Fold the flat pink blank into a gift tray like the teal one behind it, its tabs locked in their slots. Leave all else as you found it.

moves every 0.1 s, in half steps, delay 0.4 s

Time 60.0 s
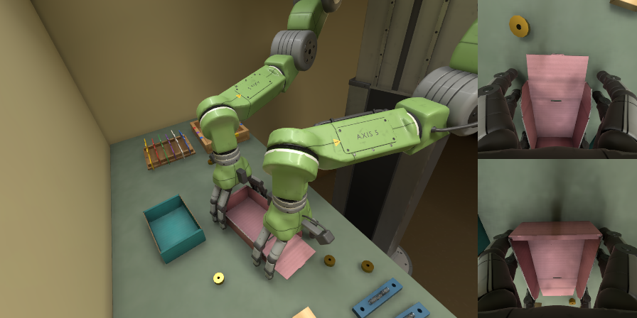C536 R489616355507599492578500562120t518432647i518568647m482567647r482433647e535538416 L514616322496600504422500438117t518566647i518434647m482433647r482567647e590550343

Rt500501501i500483501m500484501r500515501 Lt500494500i500511500m500496500r500503500
Rt500509502i500474501m500475501r500525501 Lt500492500i500512500
Rt500513502i500475500m500475500r500527501 Lt500492500i500511500
Ri500478500m500478500r500528500 Lt500492500i500505500
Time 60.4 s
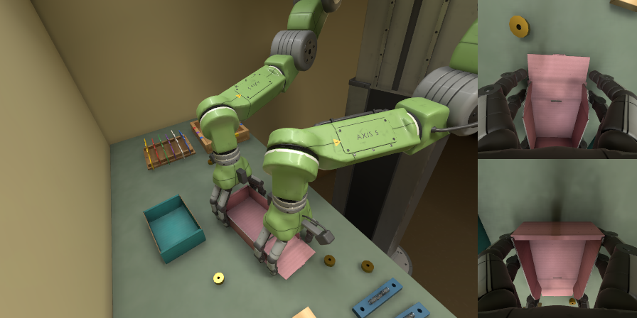C536 R489616355507599492578500562103t518442647i518561647m482560647r482440646e535538416 L514616322496600504422500438091t518555647i518448647m482445647r482554647e590550343

Rm500479500 Lt500493500i500504500
Lt500494500m500499500r500501500
Lt500496500
Lt500496500
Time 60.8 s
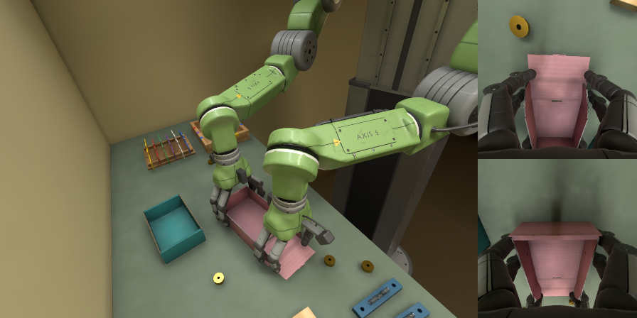C536 R489616355507599492578500562098t518441648i518555647m482554647r482441647e535538416 L514616322496600504422500438069t518547647i518462647m482442647r482556647e590550343

Lt500496500m500499500r500501500
Lt500497499i500506498m500506500r500494500
Lt500499500i500500499m500501500r500499500
Lt500499500i500499500m500505499r500494499
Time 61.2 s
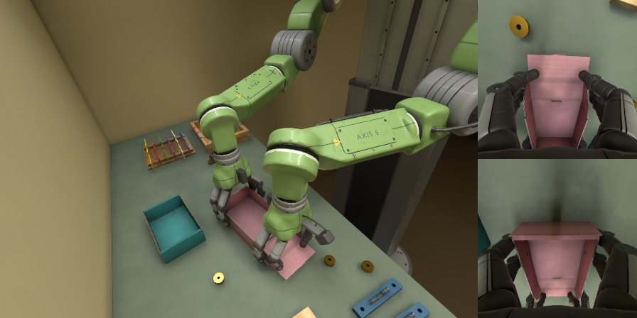C536 R489616355507599492578500562098t518441648i518555647m482555647r482441647e535538416 L514616322496600504422500438058t518539647i518465647m482441647r482557647e590550343

Lm500509500r500490500
Lm500511500r500489500
Lt500497500i500505500m500504501r500496501
Lt500491498i500514497m500510500r500490500
